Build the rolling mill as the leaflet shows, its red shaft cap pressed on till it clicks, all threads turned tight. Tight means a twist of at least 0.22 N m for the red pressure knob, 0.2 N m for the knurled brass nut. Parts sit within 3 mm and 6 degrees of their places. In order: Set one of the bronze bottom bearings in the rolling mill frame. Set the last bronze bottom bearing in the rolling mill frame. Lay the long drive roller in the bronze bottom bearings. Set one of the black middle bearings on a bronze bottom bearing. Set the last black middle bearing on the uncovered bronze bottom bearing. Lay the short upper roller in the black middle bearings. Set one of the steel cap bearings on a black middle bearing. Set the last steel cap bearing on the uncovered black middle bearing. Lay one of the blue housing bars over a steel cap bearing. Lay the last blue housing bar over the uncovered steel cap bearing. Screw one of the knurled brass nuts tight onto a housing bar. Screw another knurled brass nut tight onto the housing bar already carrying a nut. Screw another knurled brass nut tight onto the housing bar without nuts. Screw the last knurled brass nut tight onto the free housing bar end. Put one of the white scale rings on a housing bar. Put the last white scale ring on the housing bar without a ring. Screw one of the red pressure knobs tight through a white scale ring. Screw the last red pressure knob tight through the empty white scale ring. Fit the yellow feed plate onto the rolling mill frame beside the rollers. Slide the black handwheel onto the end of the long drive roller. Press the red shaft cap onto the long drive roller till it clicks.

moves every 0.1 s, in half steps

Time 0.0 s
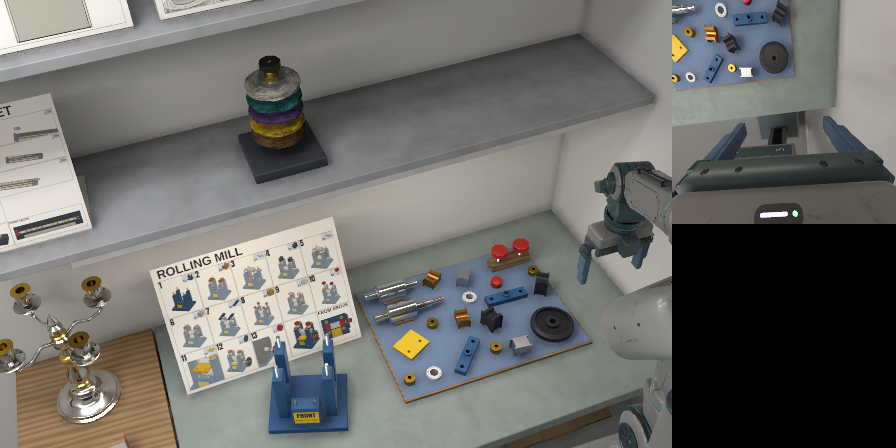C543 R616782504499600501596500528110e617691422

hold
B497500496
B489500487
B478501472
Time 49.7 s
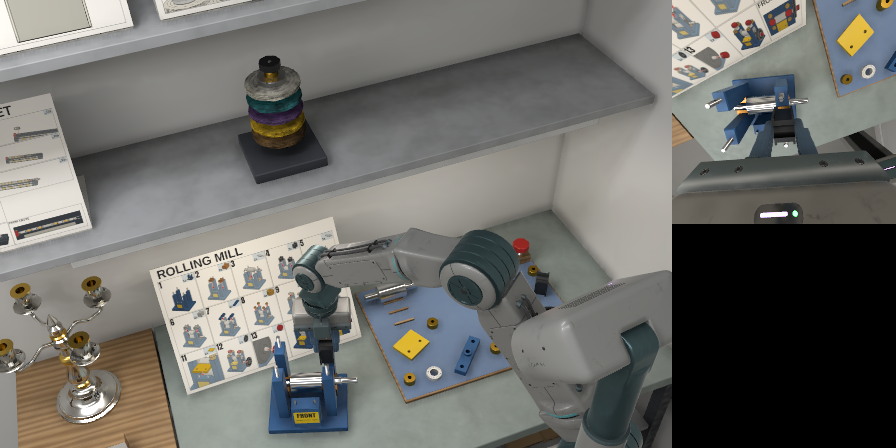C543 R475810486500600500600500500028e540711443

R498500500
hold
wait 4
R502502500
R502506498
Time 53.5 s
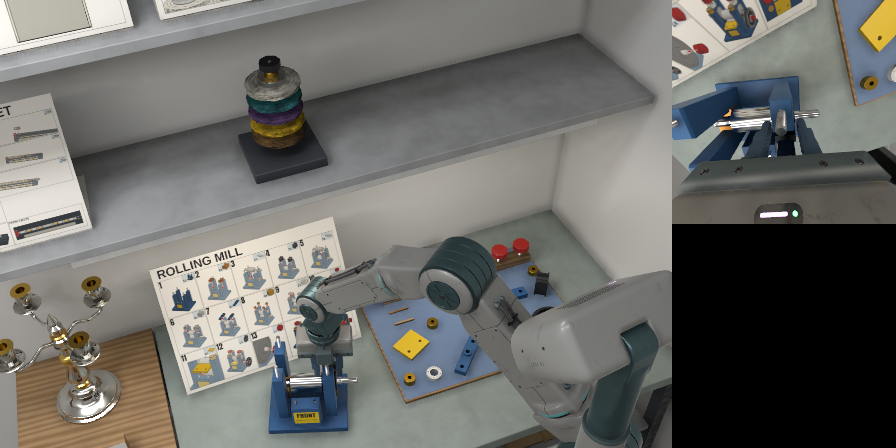C543 R474831486500600500600500500035e533719448

R500440500
R502418500
R507406504
R517408507
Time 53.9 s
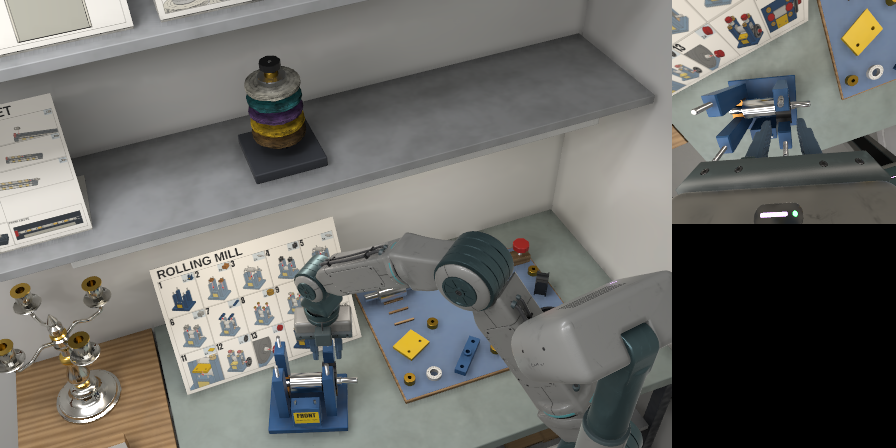C543 R475816486500600500600500500035e539713445

R535424519500502500500
R555446531500504500500
R580478547500506500500
R599504557500506500500
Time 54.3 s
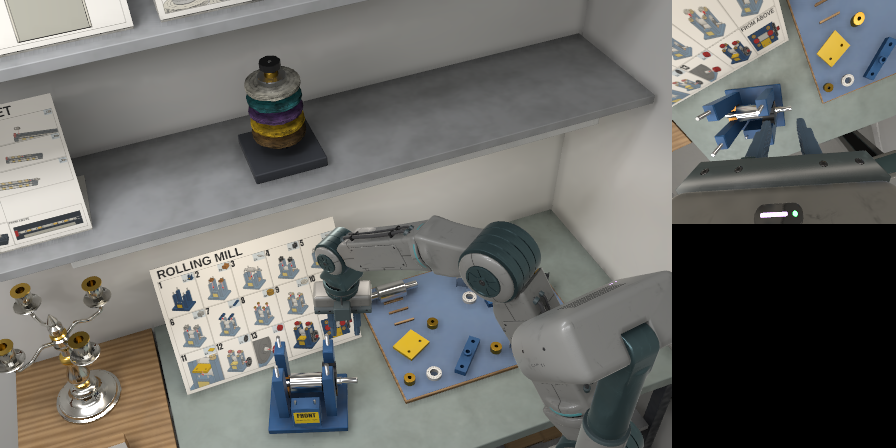C543 R488805494499600500600501497035e547707443

R612524561500508500500
R614528564500508500500
R614530564500508500500
R612528563500508500503
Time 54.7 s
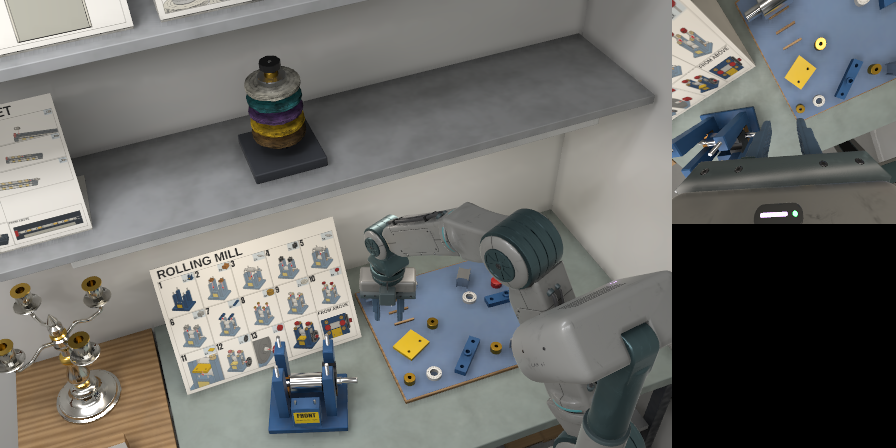C543 R510810506499600500600501491035e556705447

R612528561498508500500
R612528563500506500500
R614530564500508498500
R612530563500508498500
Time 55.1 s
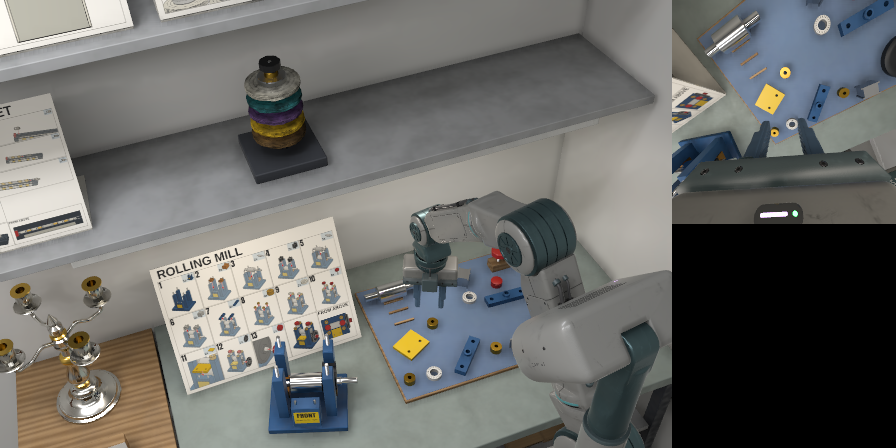C543 R533816519499600500599501486038e562705454

R612530561500508500500
R612528563500508500500
R614528564500508500500
R612530563500508500503
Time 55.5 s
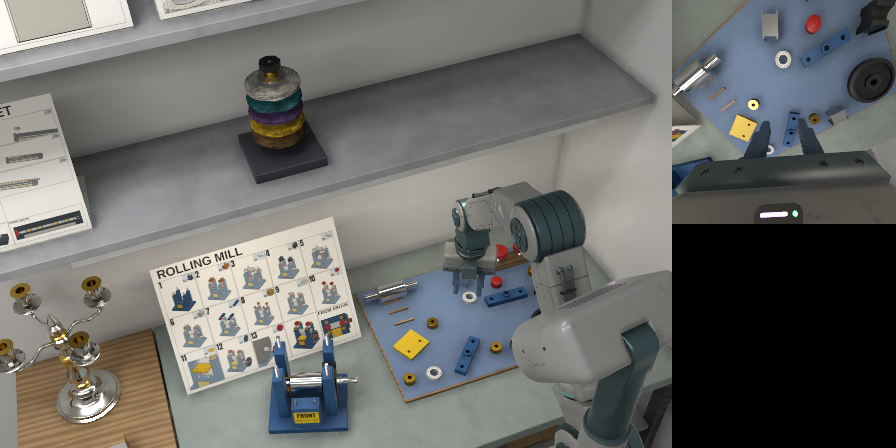C543 R552821531499600500598501481038e569709463

R612530563500508500500
R612528563502508500500
R614528564502506500500
R614530564500506500500
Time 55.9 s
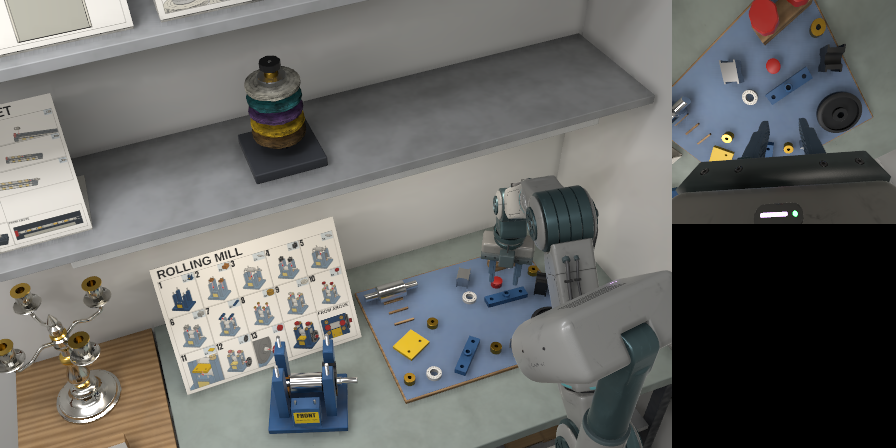C543 R578828545499600500597501476041e578715473

R612530563500508500500
R608530561500508498500
R594526552502506498500
R573524541502504500500
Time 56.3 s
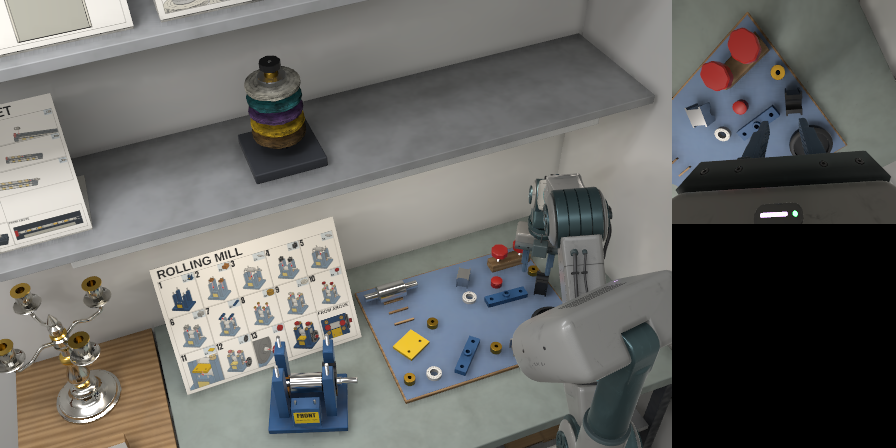C543 R598834557499600500596501472041e587725484

R544522525502504500500
R520522510
R504516503
R500510502
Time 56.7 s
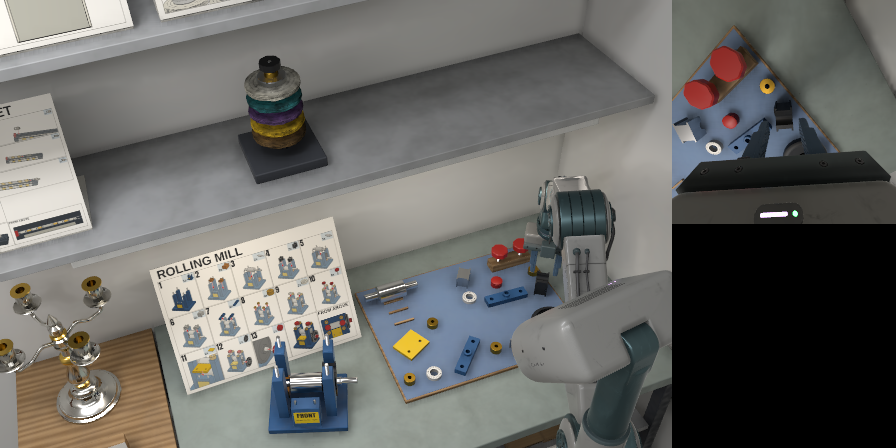C543 R602837559499600501595501470041e591729487

R500504502500500500500
R500502500
hold
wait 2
R500508498
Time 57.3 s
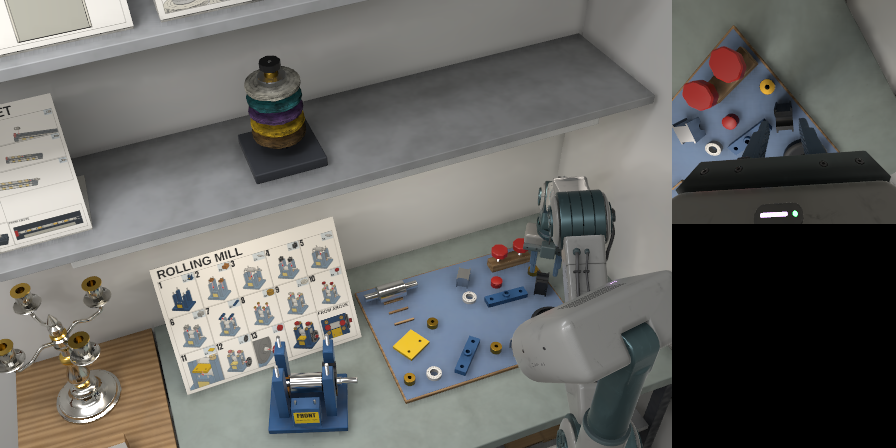C543 R602838559499600501595501470041e591729488

R500516498
R500530498
R500538498
R500534498
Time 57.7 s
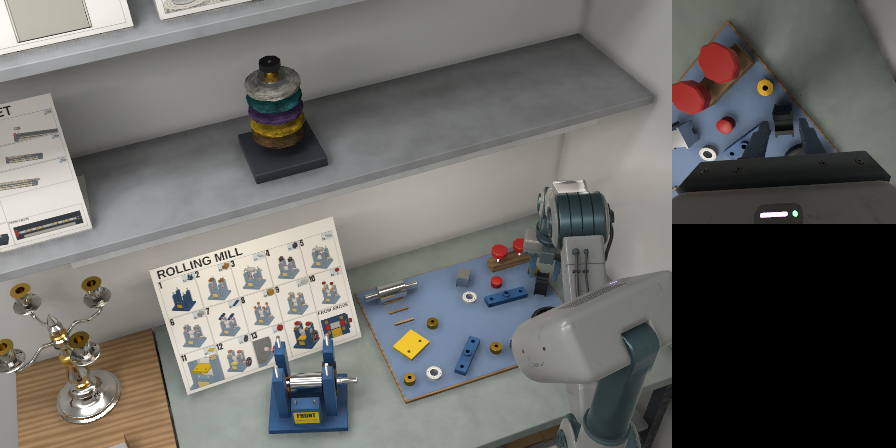C543 R602843559499600501595501470041e591732489

R500524500
R500512500
hold
R500500500
hold
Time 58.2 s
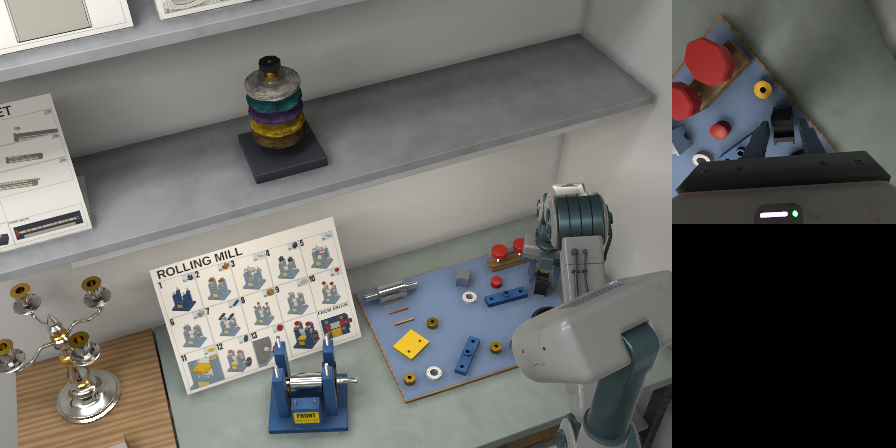C543 R602846559499600501595501470041e591733490

hold
R500500500500500500460
R500500500500500500460
R500500500500500500460
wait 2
R500500500500500500490
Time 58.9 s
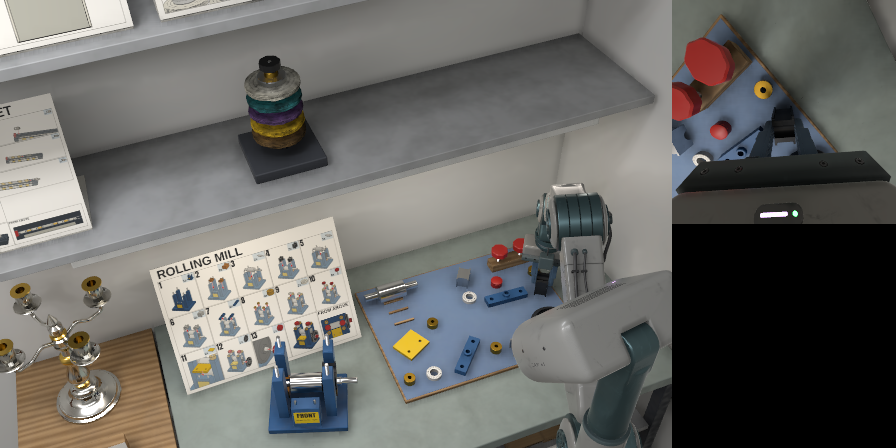C543 R602846559499600501595501470028e591733491

R500492500500500500490
R500476500500500500490
R493448494500498500500
R480424486
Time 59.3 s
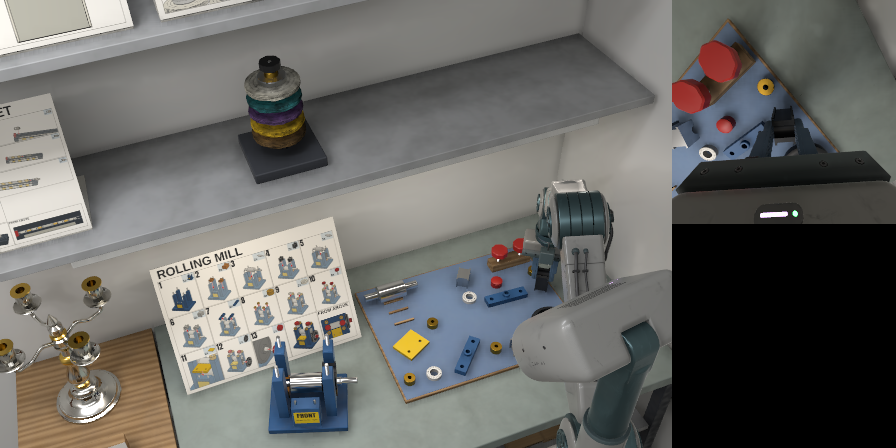C543 R602840558499600500596501471028e590731489

R455418469500496500500
R428432451500494500500
R407452436500492500500
R396466428498492500500
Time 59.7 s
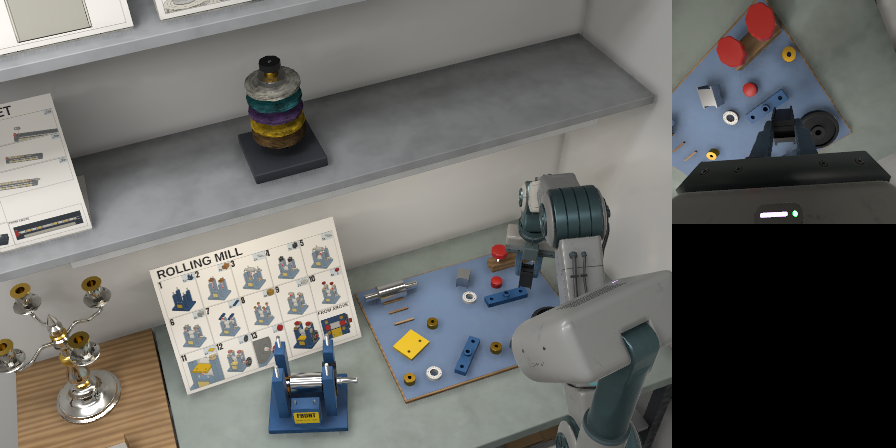C543 R590829550499600501597501474028e584719478

R391472425498490500500
R389474423498490500500
R389474423500490500500
R391474423500492500500
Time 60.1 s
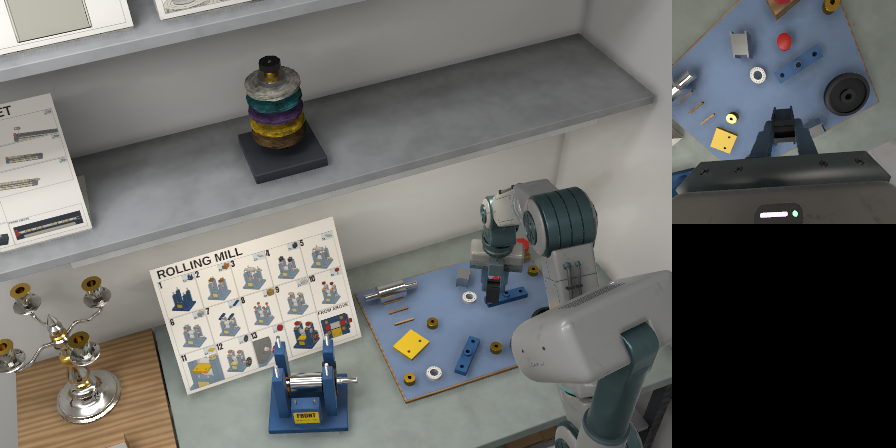C543 R565823532500600501598501481028e575710466

R391474423500492500500
R391474423500490500500
R391472423498490500500
R391472423498490500500
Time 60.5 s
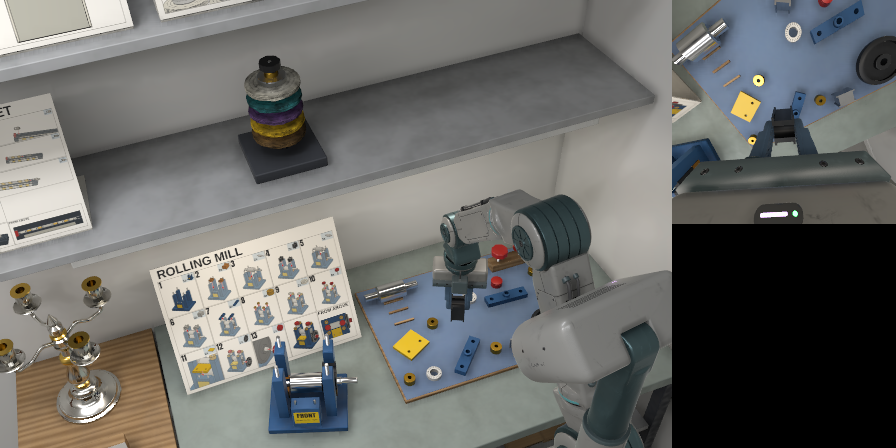C543 R543818517500600500599500488028e568704454

R391474425500492500500
R391476423500492500500
R391474425500490502500
R390474429500490502500
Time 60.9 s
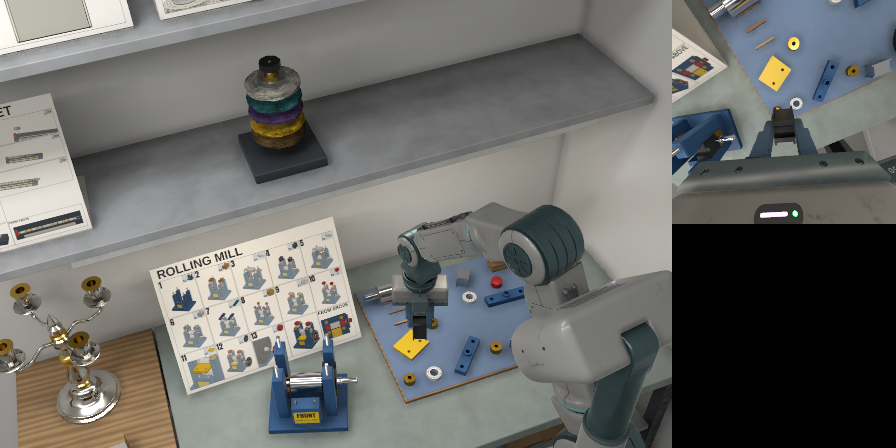C543 R521813501500600500600500494028e563702445

R390476437500492500500
R389480443500494500500
R391484452500494500500
R392486460
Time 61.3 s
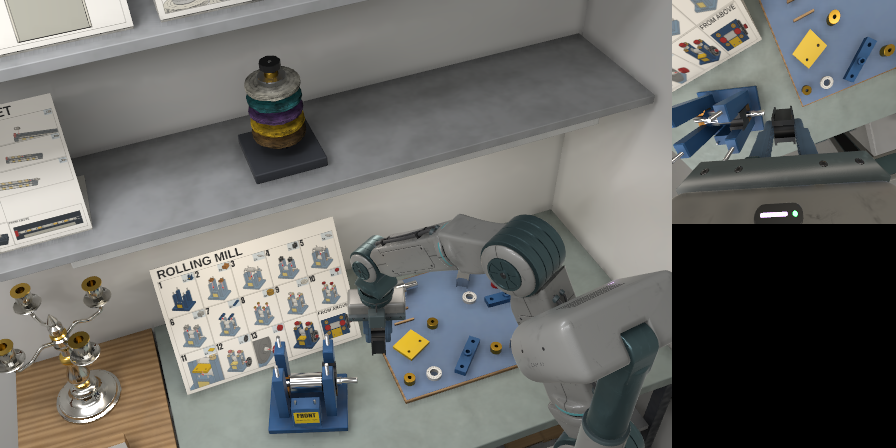C543 R501810491500600500600500498028e555703441

R394490468498496500500
R394492479
R396494487500498502500
R399496494
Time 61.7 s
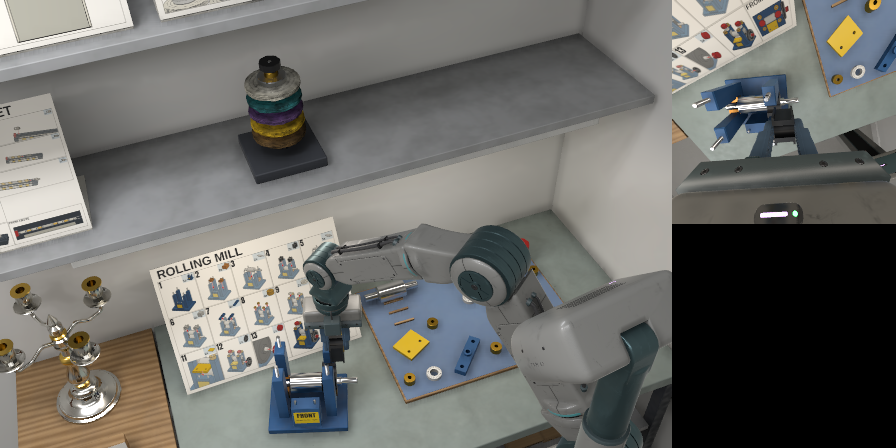C543 R478808486500600499600500500028e544709443

R403498497
R404498499
R404498499
R408498502
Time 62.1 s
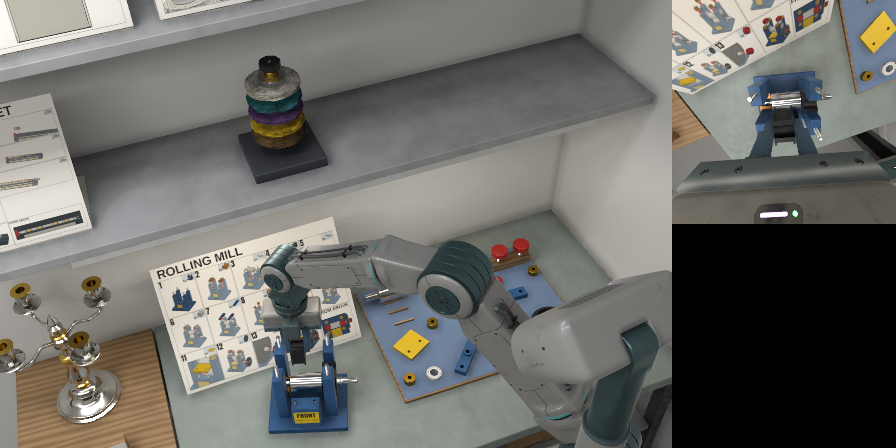C543 R458808485500600499600500500028e532718445

R426502501
R455508501
R482508500
R494504501
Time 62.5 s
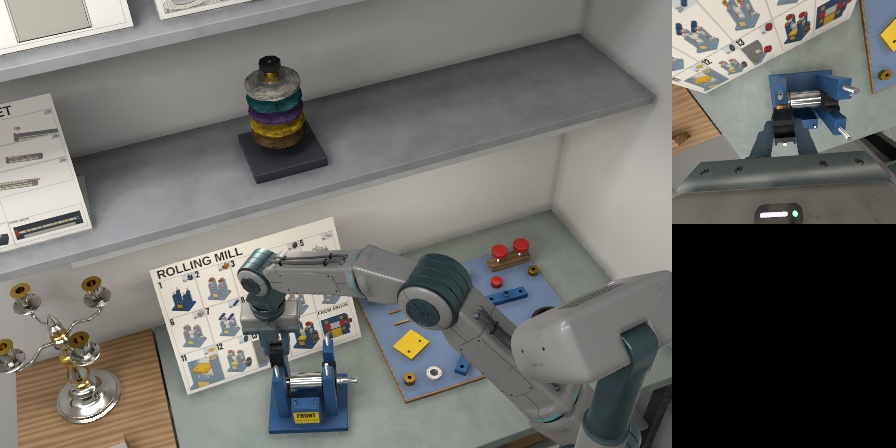C543 R449810486500600499600500500028e524726447

R498500502
hold
hold
hold
R500498500
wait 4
R502502502
